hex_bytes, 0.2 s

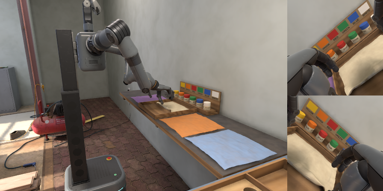R 146 324 1136, 29 95 11, 85 -31 42, 54, tips 17 12 124, 27 82 124, 6 82 124, -13 40 67. L 80 324 1302, 30 95 10, -90 32 -30, 54, tips 17 -11 124, 27 -82 125, 6 -82 125, -13 -40 67. Base. Camera 1218, 0 25 97, 100 1 0

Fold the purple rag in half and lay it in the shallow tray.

8088027EE8078058027048008008008008008008008008008008008007F87FD7F37F78057FF6FF800800800800800800800800800800800800800800800
